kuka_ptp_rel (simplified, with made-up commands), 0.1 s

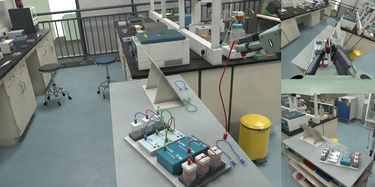R joints -74 111 33 85 29 81 8, 581 -8 556, 29 -88 -37, -91 -37 19, 11. Torso joints 619. Base. Camera 939 646 750, -9 -91 -41, -99 13 -8

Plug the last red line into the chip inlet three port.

GRIP(8.5)
